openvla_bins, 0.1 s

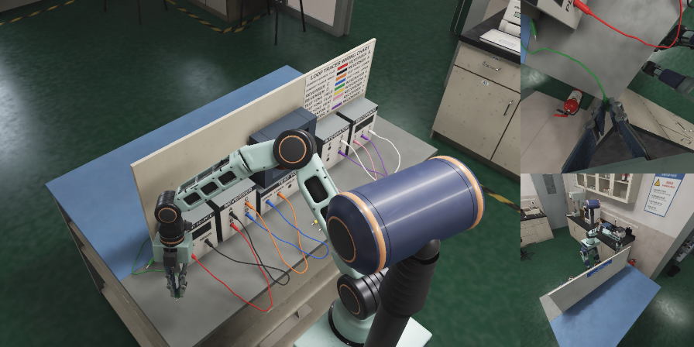R -234 327 1253, -2 86 51, 100 4 -2, 11. Base. Camera 2096, 0 -71 -70

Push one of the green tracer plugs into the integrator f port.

121 109 117 121 134 134 0 128 128 128
